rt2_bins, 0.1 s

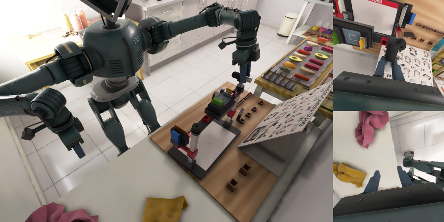R 350 -370 1017, 0 0 -100, -100 0 0, 48. L 570 251 1121, 28 2 -96, -7 100 1, 19. Base. Camera 803 -380 1544, -52 47 -71, 67 74 0

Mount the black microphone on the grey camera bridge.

0 128 128 128 128 128 128 143 127 124 125 128 128 128 220 128 128 128
